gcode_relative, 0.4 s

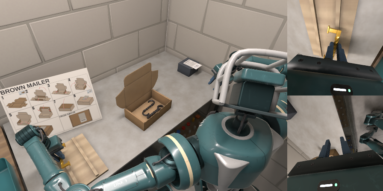R 385 -239 165, 32 13 -94, -94 -12 -33, 32. L 336 607 76, 5 -24 -97, -6 97 -24, 12. Base. Camera -207 449 825, 68 -30 -67, -41 -91 0

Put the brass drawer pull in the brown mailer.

T2 G91 G1 X-2.3 Y-76.1 Z14.4 A2.3 B-2.1 C-24.4 S0.0
